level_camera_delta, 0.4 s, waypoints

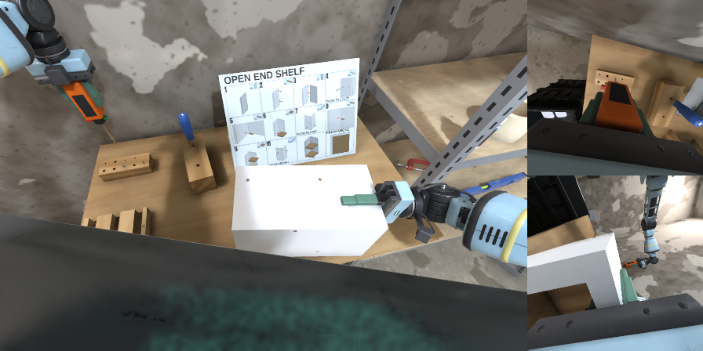R 182 466 269, -100 0 -1, 0 -100 0, 18. L -452 381 517, 0 100 -1, 97 0 23, 42. Base. Head 9 53. Camera 627, 0 80 60, 100 0 0

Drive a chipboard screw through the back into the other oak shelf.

R499502499501500501483 L500499500500500500490 B500500500
